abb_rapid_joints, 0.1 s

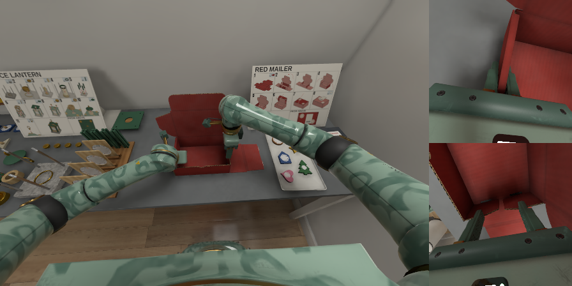R joints 65 20 -68 90 99 -120 14, 490 -76 83, 1 1 -100, 100 -1 1, 65. L joints 43 33 -66 110 43 -98 96, 495 146 26, 55 4 -84, 1 -100 -4, 10. Torso joints 294. Base. Head -3 53. Camera 154 -4 571, 60 -3 -80, -5 -100 0
T_ROB_R: MoveAbsJ [65.5,19.6,-68.3,90.4,99.0,-120.3,13.8], vmax, fine, tool0;
T_ROB_R: g_MoveTo 65.0;
T_ROB_L: MoveAbsJ [43.2,33.2,-65.6,109.6,43.4,-97.9,95.8], vmax, fine, tool0;
T_ROB_L: g_MoveTo 10.0;
Set_torso [294.3];
Set_base [0.0,0.0,0.0];
Set_head [-3.0,53.3];

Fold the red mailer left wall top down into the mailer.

T_ROB_R: MoveAbsJ [64.9,19.3,-68.3,89.6,98.3,-119.7,12.9], vmax, fine, tool0;
T_ROB_R: g_MoveTo 66.2;
T_ROB_L: MoveAbsJ [42.5,32.2,-67.1,107.4,38.5,-98.1,96.9], vmax, fine, tool0;
T_ROB_L: g_MoveTo 22.0;
Set_torso [293.1];
